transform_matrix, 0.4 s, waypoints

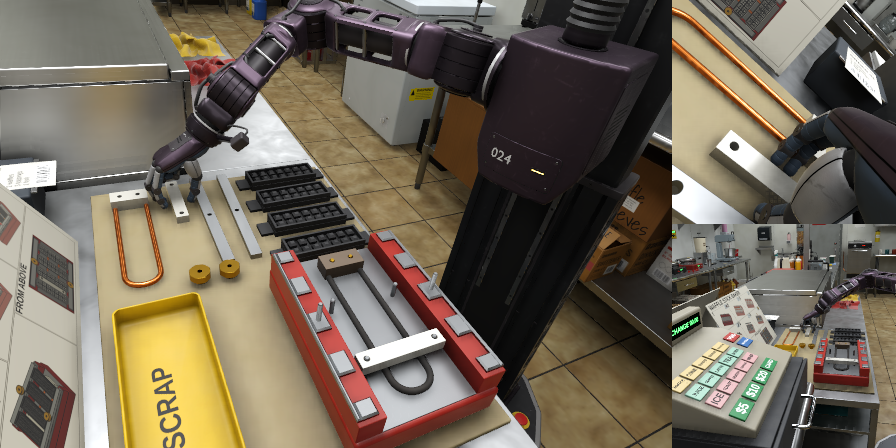R 487 -411 21, 5 1 -100, 94 -34 4, 32, tips 13 17 104, 20 61 106, 5 61 105, -8 33 52, -18 33 47. Base. Camera 797 207 484, -62 -51 -60, -70 71 11
matrix: 0.342 0.939 0.047 0.487 0.940 -0.342 0.007 -0.411 0.023 0.042 -0.999 0.021; gripper: 0.032; thumb: 0.013 0.017 0.104; index: 0.020 0.061 0.106; middle: 0.005 0.061 0.105; ring: -0.008 0.033 0.052; little: -0.018 0.033 0.047
base: 0.000 0.000 0.000

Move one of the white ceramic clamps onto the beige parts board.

matrix: 0.281 0.959 0.045 0.487 0.959 -0.282 0.011 -0.393 0.024 0.040 -0.999 0.054; gripper: 0.034; thumb: 0.013 0.016 0.105; index: 0.020 0.062 0.106; middle: 0.005 0.062 0.106; ring: -0.008 0.033 0.054; little: -0.018 0.033 0.050
